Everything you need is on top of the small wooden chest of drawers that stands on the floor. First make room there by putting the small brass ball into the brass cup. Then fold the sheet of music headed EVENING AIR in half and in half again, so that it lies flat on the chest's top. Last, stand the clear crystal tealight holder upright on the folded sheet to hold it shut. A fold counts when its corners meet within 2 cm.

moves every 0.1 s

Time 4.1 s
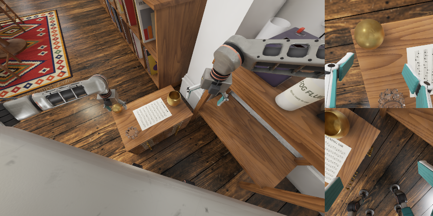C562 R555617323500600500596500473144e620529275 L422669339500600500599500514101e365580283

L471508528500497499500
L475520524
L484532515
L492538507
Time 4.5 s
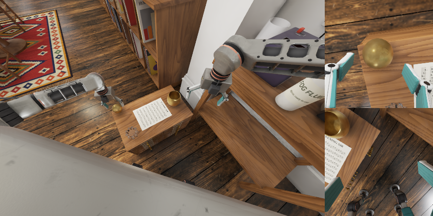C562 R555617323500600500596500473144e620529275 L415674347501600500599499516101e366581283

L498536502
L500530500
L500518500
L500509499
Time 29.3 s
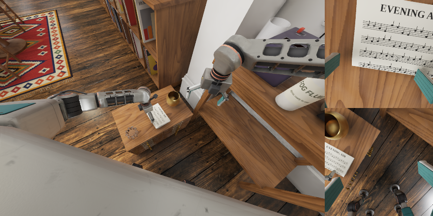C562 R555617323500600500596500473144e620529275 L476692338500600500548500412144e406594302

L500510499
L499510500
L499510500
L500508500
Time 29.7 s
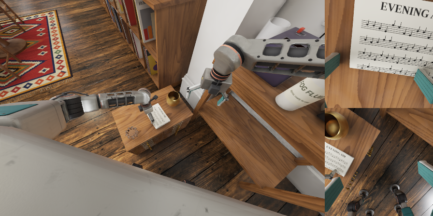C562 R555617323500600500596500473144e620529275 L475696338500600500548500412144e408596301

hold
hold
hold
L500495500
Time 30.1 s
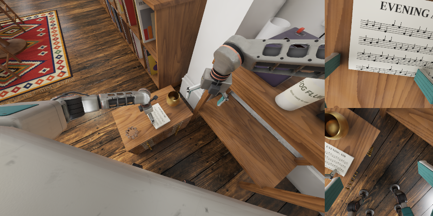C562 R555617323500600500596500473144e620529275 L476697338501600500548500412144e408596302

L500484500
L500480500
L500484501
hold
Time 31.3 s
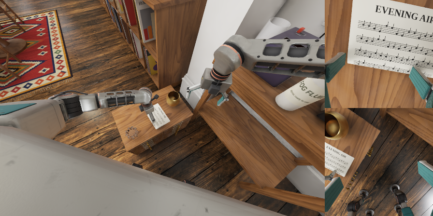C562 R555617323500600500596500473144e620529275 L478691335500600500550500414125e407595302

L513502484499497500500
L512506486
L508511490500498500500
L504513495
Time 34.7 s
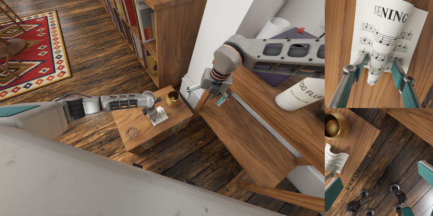C562 R555617323500600500596500473144e620529275 L483692330500600500554500416056e409597301

L498504499500500501490
L498504499500500501490
hold
L498504500500500501490
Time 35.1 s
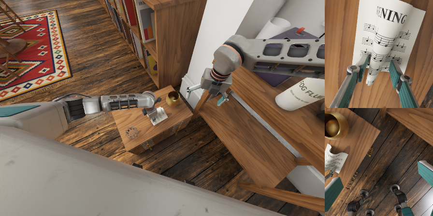C562 R555617323500600500596500473144e620529275 L483692330500600500554500416046e409597301

L498504500500500501490
L498504500500500501490
L498504500500500500490
L498503500
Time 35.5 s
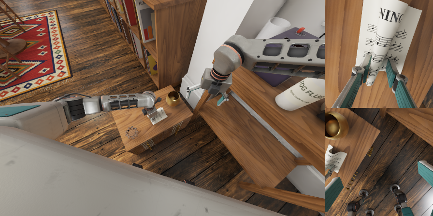C562 R555617323500600500596500473144e620529275 L483692330500600500554500416031e409597301

L498503500500500500497
hold
L499504500
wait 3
L499504500500500501490
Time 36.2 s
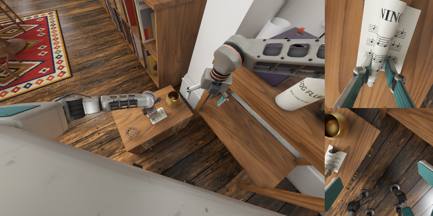C562 R555617323500600500596500473144e620529275 L482692330500600500554500416029e409597301

L499504500500500501490
L499504500500501500490
L499504500500500500490
L498503500500500500490
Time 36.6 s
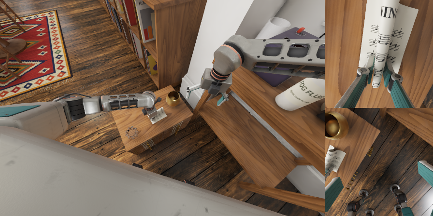C562 R555617323500600500596500473144e620529275 L483692330500600500553500415019e409597301

L499503500500500501491
L499503500500500501492
hold
L499502499500500500495
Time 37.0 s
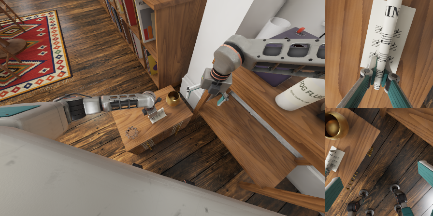C562 R555617323500600500596500473144e620529275 L482692330499600500553500415010e409597301

hold
hold
hold
L499499500499500500490
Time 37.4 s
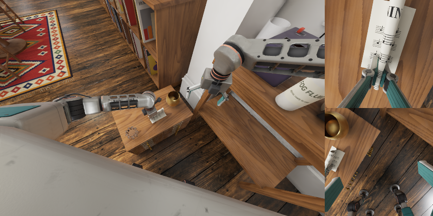C562 R555617323500600500596500473144e620529275 L482692330500600500553500415005e409597301

L499495500
L499490500
L500487500
L500486500
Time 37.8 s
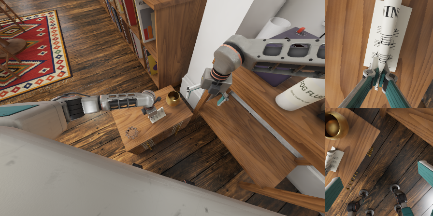C562 R555617323500600500596500473144e620529275 L482690330500600499553500415002e408596301

L501486500
L500489500
hold
L499498499
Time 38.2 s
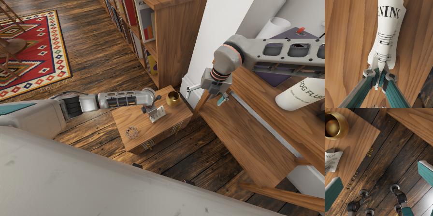C562 R555617323500600500596500473144e620529275 L482685330500600499553500415002e407595302

hold
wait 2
L500500500500500500540
L500501500500500500540
L500500500500500500540
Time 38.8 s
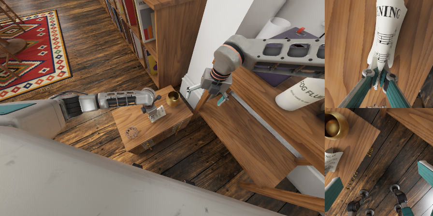C562 R555617323500600500596500473144e620529275 L482685330500600499553500415012e407595302

L500501500500500500540
L500500500500500500540
L500500500500500500540
L500500500500500500540
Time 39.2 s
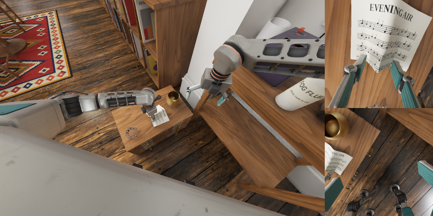C562 R555617323500600500596500473144e620529275 L482685330500600499553500415065e407595302

L500500500500500500525
hold
hold
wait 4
L507500503500501500494
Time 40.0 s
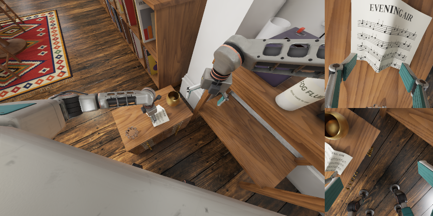C562 R555617323500600500596500473144e620529275 L482685330500600499553500415090e407595302

L514500507
L520499510501502500500
L521499511
L520501511501502500500
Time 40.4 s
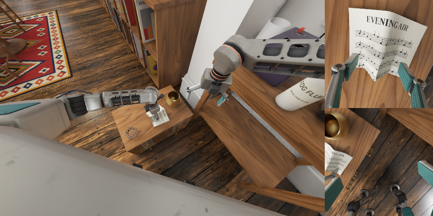C562 R555617323500600500596500473144e620529275 L488685333500600500552500414084e412595304

L520504511
L515511508
L510516506
L504520502
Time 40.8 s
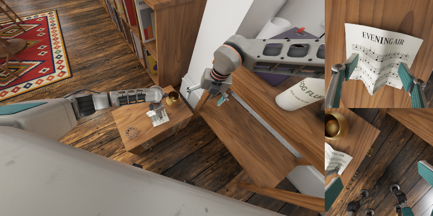C562 R555617323500600500596500473144e620529275 L493688336500600500551500414084e420596304

L502519501
L500513500
hold
hold
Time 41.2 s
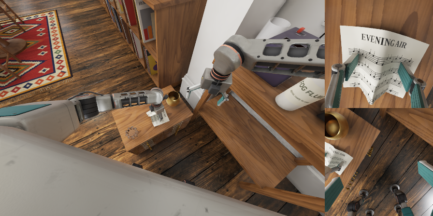C562 R555617323500600500596500473144e620529275 L494692336500600500551500414084e422598303

hold
L500502499500500500490
L500502499500500500490
L500502499500500500490
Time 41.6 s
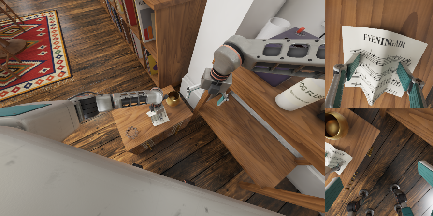C562 R555617323500600500596500473144e620529275 L494692336500600500551500414075e422598303

L499503499500500501490
L499503499500500501490
L498503499500500500490
L498503500500500500490
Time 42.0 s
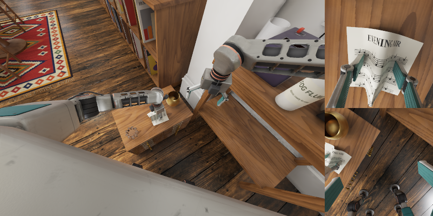C562 R555618323500600500596500473144e620529275 L494692336500600500551500414061e422598303

L498504500500500500490
L499503499
L499503499500500501497
hold
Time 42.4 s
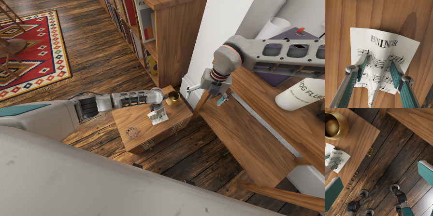C562 R555617323500600500596500473144e620529275 L494692336500600500551500414050e422597303

hold
hold
L498502500
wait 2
L499496500500500500490
L499491500500500500490
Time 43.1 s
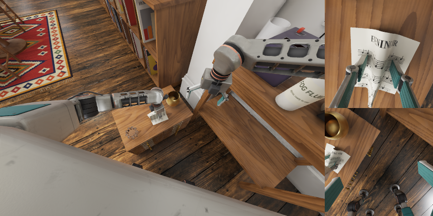C562 R554617323500600500596500473144e620529275 L494691336500600500551500414049e422597303

L499486500500500500490
L500484500500500500490
L499485499500500500490
L500485499500500500490
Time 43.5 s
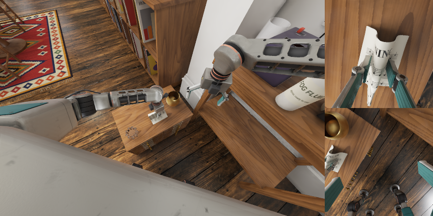C562 R555617323500600500596500473144e620529275 L494687336500600500551500414034e419596304

L500484500500500500490
L500484500500500500490
L500489500500500500490
L500495500500500501491
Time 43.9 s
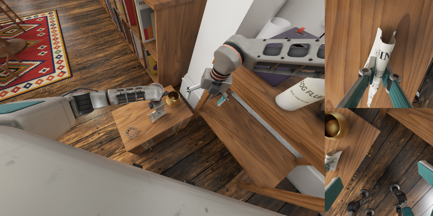C562 R555617323500600500596500473144e620529275 L494681336500600501551501414010e418594305

L500500500500500500495
hold
L500501499
hold
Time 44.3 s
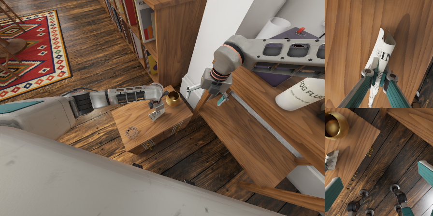C562 R555617323500600500596500473144e620529275 L494681336500600501551501414004e418594305

hold
L500500500500500501490
hold
hold
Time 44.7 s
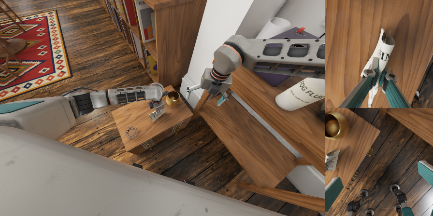C562 R555617323500600500596500473144e620529275 L494681336500600501551501414002e418594306

hold
L496498501506500504500
L493494503512500507500
L490492504518500510500
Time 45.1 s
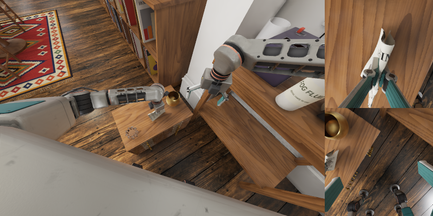C562 R555617323500600500596500473144e620529275 L493680336497600504550505414002e418594306

L489491506519500512500
L489492506519500512500
L489493506519500512500
L488495507520500512500
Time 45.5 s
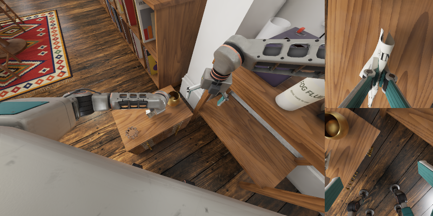C562 R555617323500600500596500473144e620529275 L489677339483594528548533419002e419595305

L488497506520500512500
L489499506520500512500
L489501506519500512500e515510492
L489503506520500512500e517511490
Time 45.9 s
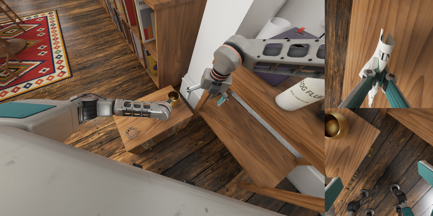C562 R555617323500600500596500473144e620529275 L485677341471582549541557429002e424598302

L490505504519500512500
L492509502519500511500
L495512499517500510500
L500519494513501507500
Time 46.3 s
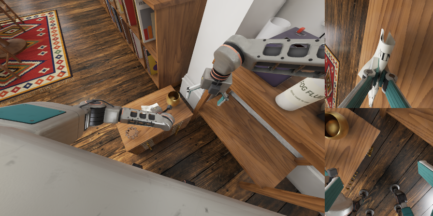C562 R555617323500600500596500473144e620529275 L482679342461565565533576444002e430603297

L504526489508501504500
L506528486504501502500
L507525486502500501500e521507488
L505517490e514503493
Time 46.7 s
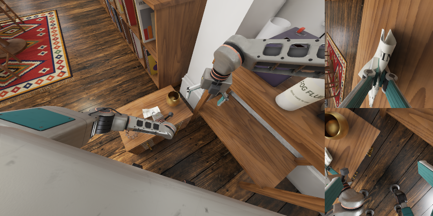C562 R555617323500600500596500473144e620529275 L483687338458558570529582450002e438607291

hold
hold
hold
hold
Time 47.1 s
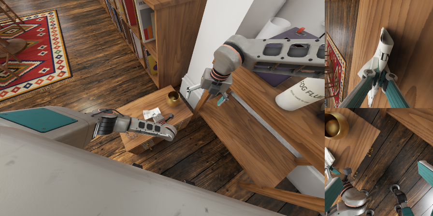C562 R555617323500600500596500473144e620529275 L484690337458557570529582450002e440607291

hold
L499495502500500500540
L498491503
L497488505
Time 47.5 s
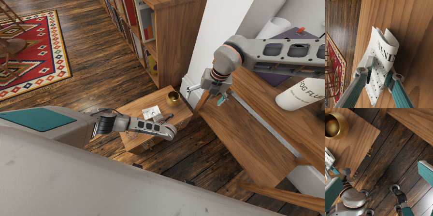C562 R554617323500600500596500473144e620529275 L484689337458557570529582450023e439607291

L498488504
L498492503
L500495500
L505495492
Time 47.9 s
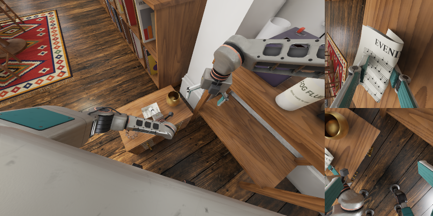C562 R555617323500600500596500473144e620529275 L483685338458558570529582450042e437607292

L511492481
L517486471499499499500
L519482468498498497500e503510484
L517481473495495492500e496507489
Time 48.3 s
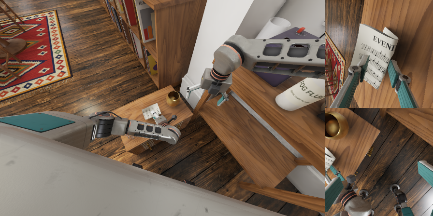C562 R554617323500600500596500473144e620529275 L489680329459560569532580449042e437610288

L512484480493493487500e489503496
L507486487491491483500
L505486491490490482500
L503486494489489482500
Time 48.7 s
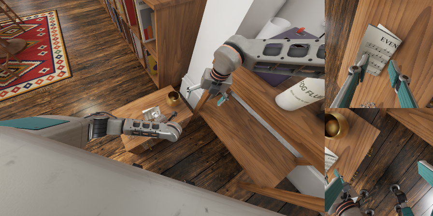C562 R555617323500600500596500473144e620529275 L492675324466574557551566445042e432610287

L501486496490488483500
L499489498492485486500e487500500
L499493500494482488500
L499496501496480490500
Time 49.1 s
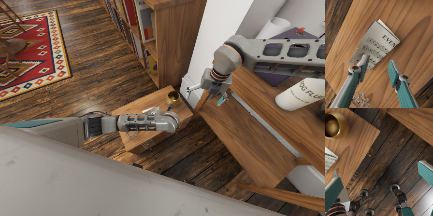C562 R555617323500600500596500473144e620529275 L491672323470585544571550451042e427610287

L499497501496479490500
L499497501496479490500
L498497501496479490500
L498498501496480490500e500503494
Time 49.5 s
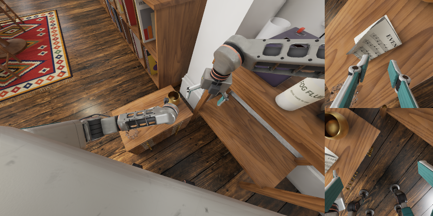C562 R555617323500600500596500473144e620529275 L491671324471590532587539469042e428612284

L498497501496480491500
L498497502497479491500
L498498501496479490500
L498498502496479490500e497503496
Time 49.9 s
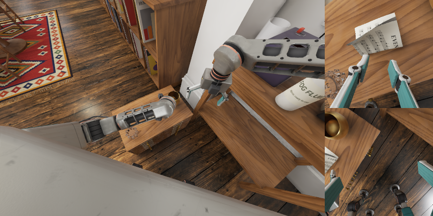C562 R555617323500600500596500473144e620529275 L490670324475595521596527490042e428614282

L499498502496480490500
L499498502496480490500
L499498502496479490500
L498497502496479490500
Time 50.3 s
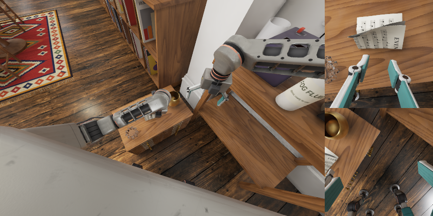C562 R555617323500600500596500473144e620529275 L490669325483598511598515513042e426614280

L498498502496479490500
L498498502496479490500e492501496
L498498503496479491500
L499498503496479491500
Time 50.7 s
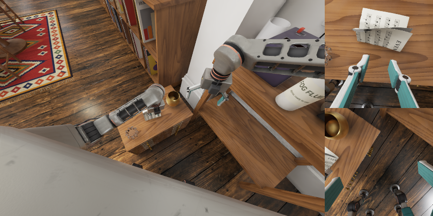C562 R555617323500600500596500473144e620529275 L489668326493600503593505537042e424615279

L499499502496481491500
L499500501498486493500
hold
L500499500500498499500
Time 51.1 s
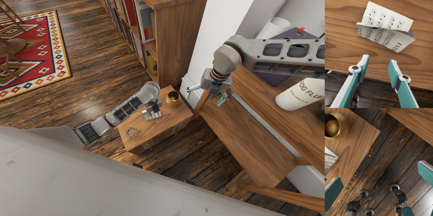C562 R555617323500600500596500473144e620529275 L489668326500600500586500551042e422616277

hold
hold
L497513502500505500540
L495526503500510500540
L492538505500514500540
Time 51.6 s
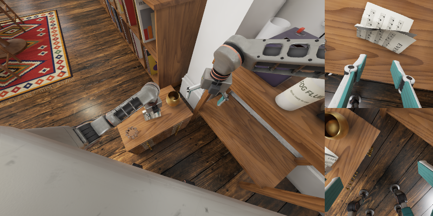C562 R555617323500600500596500473144e620529275 L488672327500600500589500547065e421616277

L493541505500515500527
L494541507501511500500
L495540507
L496536506501502499500
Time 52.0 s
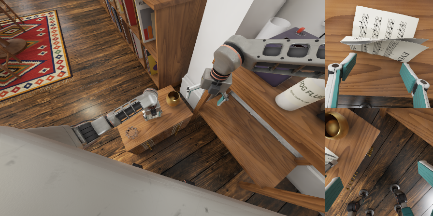C562 R555617323500600500596500473144e620529275 L486686329499600500594501534092e420615277

L497529505
L498518503
hold
hold
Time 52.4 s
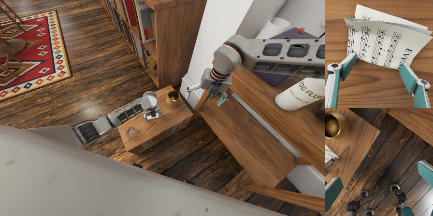C562 R555617323500600500596500473144e620529275 L485693330500600500594500533093e420615278

hold
hold
hold
L500490500
L500476500e494498503
